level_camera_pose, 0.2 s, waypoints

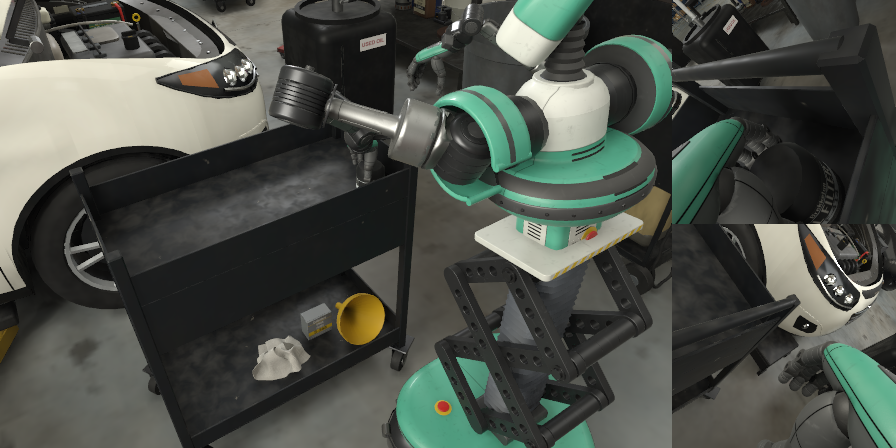R 225 641 1386, 0 100 -1, -84 1 55, 60, tips 15 9 124, 21 84 126, 4 85 125, -12 85 122, -27 87 110. L 62 799 1208, 1 100 1, -15 1 -99, 68, tips 15 -4 125, 21 -87 125, 4 -86 125, -13 -82 122, -28 -83 109. Camera 1630, -2 63 78, 100 3 0
R556660596500600499416501555060t500500500i500500500m500500500r500500500l500500500 L516700552501600501485501401068t500500500i500500500m500500500r500500500l500500500

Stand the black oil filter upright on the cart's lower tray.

R556660596500600500416500555060i500501500 L515689552502600500485501401052t501477499i500515499m500508499r500501500l500501500
